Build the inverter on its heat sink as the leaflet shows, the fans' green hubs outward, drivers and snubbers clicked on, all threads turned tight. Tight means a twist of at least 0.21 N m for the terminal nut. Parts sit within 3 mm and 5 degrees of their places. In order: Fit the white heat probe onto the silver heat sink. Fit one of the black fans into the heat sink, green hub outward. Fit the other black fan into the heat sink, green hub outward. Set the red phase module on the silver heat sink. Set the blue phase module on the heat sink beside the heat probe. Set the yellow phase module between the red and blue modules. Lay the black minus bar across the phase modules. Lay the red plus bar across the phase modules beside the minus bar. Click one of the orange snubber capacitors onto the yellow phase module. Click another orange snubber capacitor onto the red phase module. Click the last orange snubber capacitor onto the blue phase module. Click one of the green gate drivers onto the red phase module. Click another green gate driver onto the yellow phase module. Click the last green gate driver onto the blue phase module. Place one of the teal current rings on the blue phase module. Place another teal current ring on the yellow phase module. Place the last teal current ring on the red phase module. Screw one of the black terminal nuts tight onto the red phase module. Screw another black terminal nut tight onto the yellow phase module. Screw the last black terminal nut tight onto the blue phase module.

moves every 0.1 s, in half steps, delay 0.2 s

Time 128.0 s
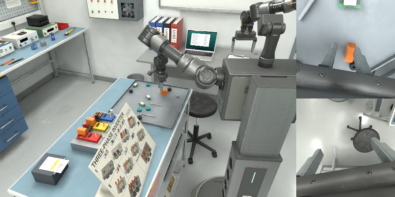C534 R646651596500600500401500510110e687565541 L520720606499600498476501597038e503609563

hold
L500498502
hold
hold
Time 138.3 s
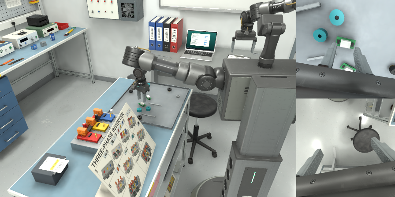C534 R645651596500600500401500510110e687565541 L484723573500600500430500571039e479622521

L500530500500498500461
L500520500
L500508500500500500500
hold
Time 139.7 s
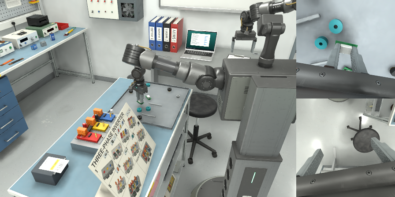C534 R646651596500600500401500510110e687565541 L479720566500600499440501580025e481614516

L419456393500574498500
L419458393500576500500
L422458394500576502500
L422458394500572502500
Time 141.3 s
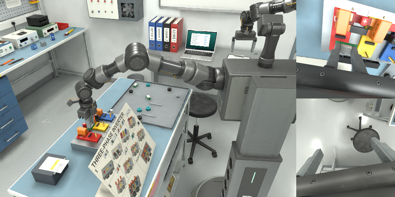C534 R645651596500600500401500510110e688565541 L418702484499600500530500595025e485607489

hold
hold
hold
L500520500500502500500
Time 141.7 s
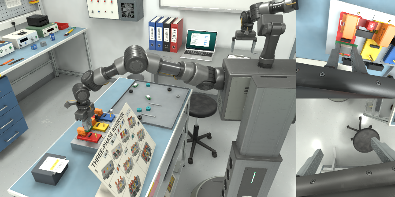C534 R646651596500600500401500510110e688565541 L417703482499600499530501595025e484611489

L500538500
L500544500
L500534500
L500528500
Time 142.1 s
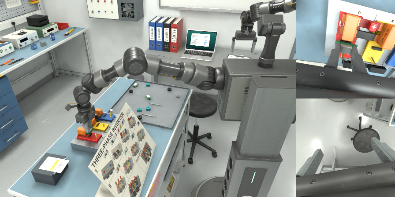C534 R645651596500600500401500510110e687565541 L417708482499600499531501595025e483613489

L502526500500502500500
L502526500
L500526500
L500526500
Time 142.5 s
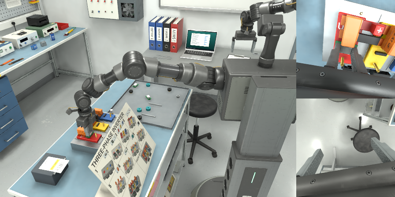C534 R646651596500600500401500510110e687565541 L417713482499600499532501595025e482617489

hold
hold
L500512500
L500500500
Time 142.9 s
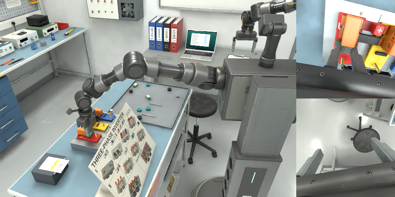C534 R646651596500600500401500510110e688565541 L417713482498600500532501595025e481618488

L500496500
L500494500
hold
hold
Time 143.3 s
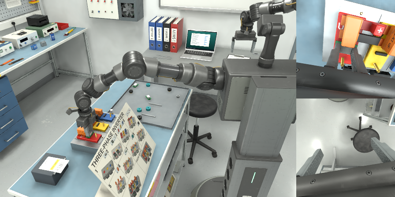C534 R645651596500600500401500510110e687565541 L417713482499600499532501595025e482617488

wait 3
L500498500500502500512
L500500500
hold
L502502500
hold
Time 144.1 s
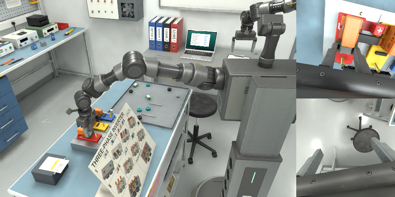C534 R646651596500600500401500510110e687565541 L416713482499600499532501595037e482617488

hold
hold
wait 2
L503478506
L510458513
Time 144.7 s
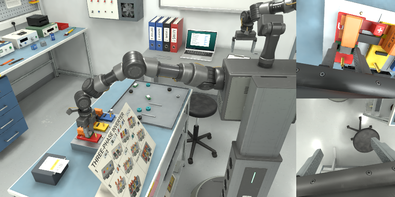C534 R645651596500600500401500510110e687565541 L417714482499600499533501594037e482617488

L527452534
L546464562500500500503
L562478590
L572488605
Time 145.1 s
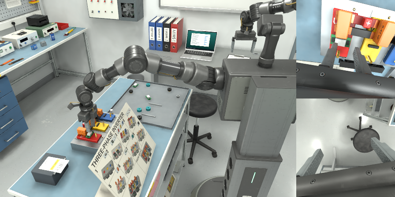C534 R645651596500600500401500510110e687565541 L420707487499600499533501594037e484611489

L577496610
L577500610
L579504610
L579506610502498498500
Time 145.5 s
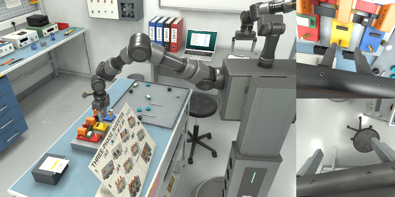C534 R645651596500600500401500510110e687565541 L434704508499600499533502594040e489599494

L577512612502496498500
L575518610502492500500
L577522608500482500500
L577522608500472500500
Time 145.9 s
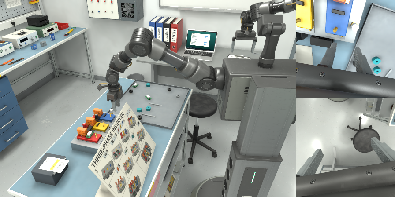C534 R646651596500600500401500510110e687565541 L450706530499600499531501595040e491595500

L577524608500464498500
L575524608502460498500
L577526608502458500500
L575526608500456500500
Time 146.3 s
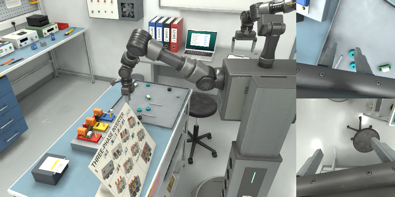C534 R645651596500600500401500510110e687565541 L466711553500600499510501599040e488599509

L577528608500456500500
L577530608500458500500
L570530601502464500500e501552589
L564528594502470500500
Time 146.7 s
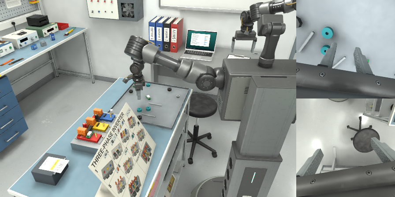C534 R645651596500600500401500510110e687565541 L481717575499600499480501598040e484610522

L552522575502480500500
L540516555502486500500
L523506531
hold
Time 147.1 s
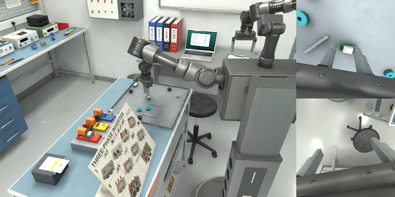C534 R645651596500600500401500510110e687565541 L493722591499600498461501592040e486617540

L501498504
hold
hold
hold
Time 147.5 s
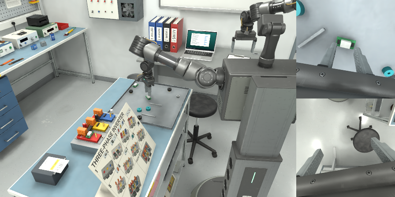C534 R645651596500600500401500510110e687565541 L495723594500600499460501592040e488617545

L502514500
L502526498
L502532498500502500500
L500528500500502500460
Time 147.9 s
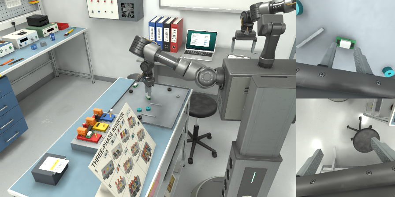C534 R646651596500600500401500510110e687565541 L495725594500600499460501592040e488618545

L502518500
L502508500
hold
hold
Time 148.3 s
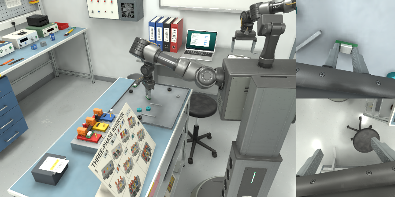C534 R645651596500600500401500510110e687565541 L495730594500600499461501592026e488621547

hold
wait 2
L495480497
L490458487
L473446466
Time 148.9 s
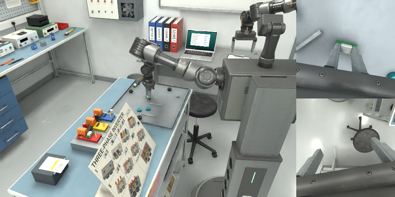C534 R645651596500600500401500510110e687565541 L495729594500600499461501592025e487620546

L457450442e476484423
L442456424e483468416
L432460413e494452416
L427462406e502448417
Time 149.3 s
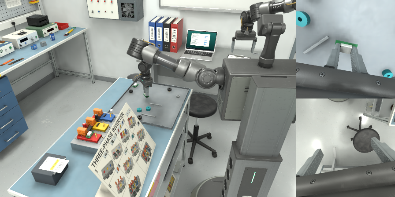C534 R646651596500600499401500510110e688565541 L490720588500600500461500592025e484618536

L425464404e508448420
L422466400
L422468400
L422472400498508500500
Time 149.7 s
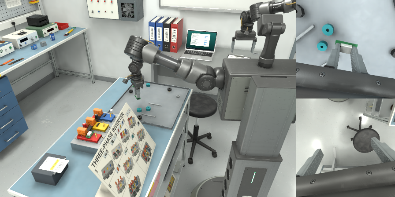C534 R645651596500600499401500510110e688565541 L476713570500600500461500592025e484608519

L423472402498516500500
L423472402500528500500
L423472402500536500500
L423474402500542500500
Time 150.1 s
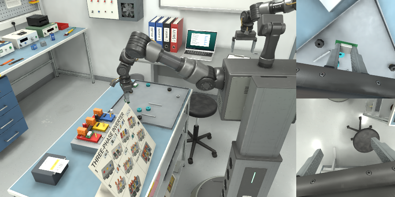C534 R645651596500600500401500510110e688565541 L458706547500600499468501595025e488598503

L423478402500544502500
L421486401500546502500
L422494400500546502500
L425502404498542500500
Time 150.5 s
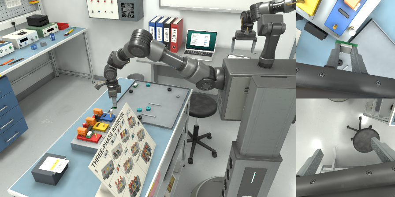C534 R645651596500600500401500510110e688565541 L444702529500600500493500600025e490596499

L432508413498534500500
R500500500 L448510433498524502500
L463508453500516502500
L480504475
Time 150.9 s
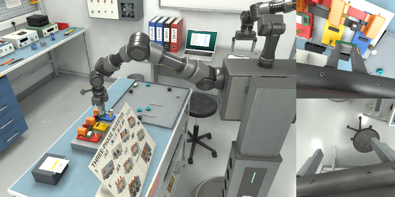C534 R645651596500600500401500510110e688565541 L427702508500600499524501597025e487602497

hold
hold
hold
L500500500500502500500
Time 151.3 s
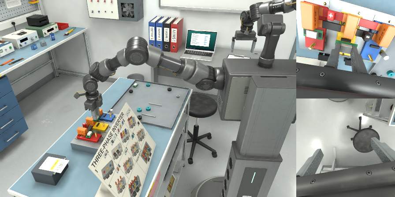C534 R645651596500600500401500510110e688565541 L423703503500600500529501596025e486604497

hold
L502500500500500500500
L502500500
L502508500
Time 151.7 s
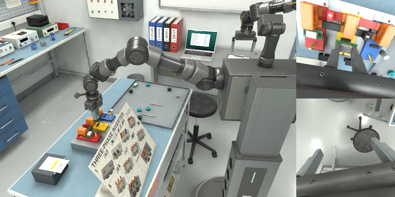C534 R645651596500600500401500510110e687565541 L423703503499600499530501595025e486604497

L500526500
L500540500500502500500
L500540500
L500532500
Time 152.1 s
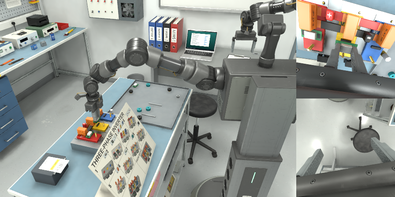C534 R646651596500600500401500510110e687565541 L424706503500600499530501596025e485605497

L502526500
L502524500
L502526500
L500528500500502500500
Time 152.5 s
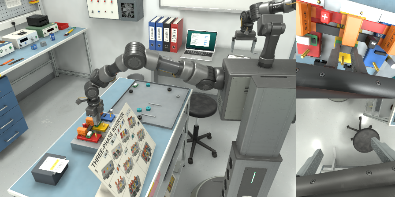C534 R645651596500600500401500510110e687565541 L424713503499600499530501595025e483609497

L500528500
hold
hold
L500512500
L500500500
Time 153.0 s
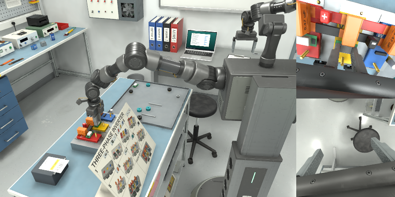C534 R646651596500600500401500510110e688565541 L424713503498600500530501595025e483610496

L500496500
L500494500
hold
hold
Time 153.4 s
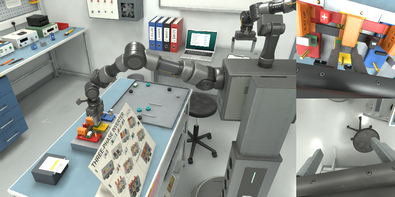C534 R645651596500600500401500510110e687565541 L424713503499600500531501595025e483609496

hold
hold
hold
L502498500500500500512
L502500500
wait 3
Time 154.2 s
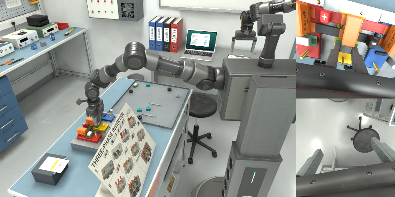C534 R645651596500600500401500510110e687565541 L424713503499600500531501595035e483609496

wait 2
L505478505
L513456516
L531452542500502500500
L551466571500504498503
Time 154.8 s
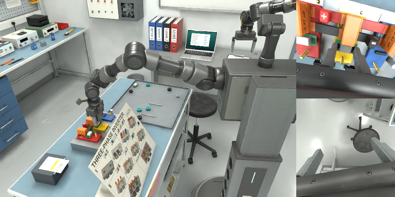C534 R645651596500600500401500510110e687565541 L424711504499600500531501595037e485606497

L567482597500506500500
L571494611500508500500
L570504617500508500500
L566508620500508498500
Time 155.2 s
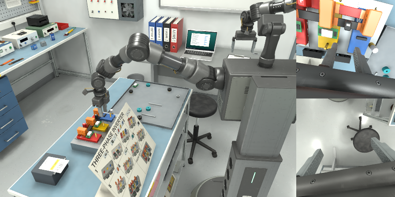C534 R646651596500600500401500510110e687565541 L433705517499600500533501594040e488599500

L565514624500510498500
L561520624500510500500
L557524625500510500500
L551524626502510500500
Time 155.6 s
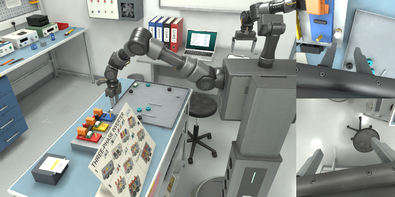C534 R645651596500600500401500510110e687565541 L447706541499600499539501592040e489597510

L547526628502510498500
L541528629502510500500e502538593
L538532630500510500500
L534534630500508500500
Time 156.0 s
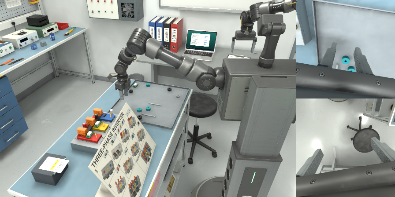C534 R645651596500600500401500510110e687565541 L457711567499600499546501589040e487603525

L529534627502506500500
L524534618502506500500
L518528594502506500500
L512520567
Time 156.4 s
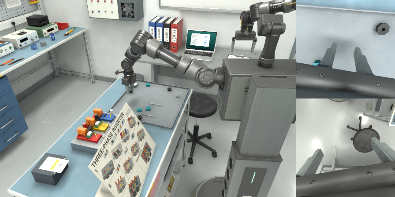C534 R645651596500600500401500510110e687565541 L464718593499600498550502586040e491612547

L508508537
hold
hold
hold
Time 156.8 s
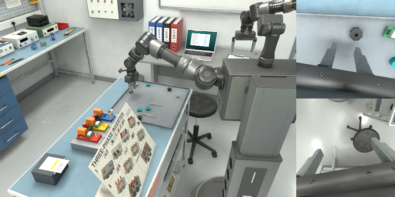C534 R645651596500600500401500510110e687565541 L467723608499600499552502585040e496619560

hold
B504500500
B516500500
L500500502 B532500500
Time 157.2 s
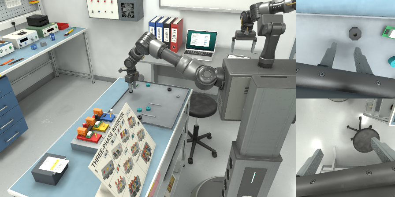C534 R645651596500600500401500510110e688565541 L467723608499600499553501585040e496618561

B545500501
B553500501
B551500501
B542500501
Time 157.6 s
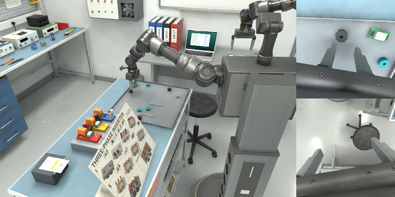C534 R647650606500600500401500511110e689565552 L469722619499600500553500585040e498618572

B528500501
hold
hold
hold
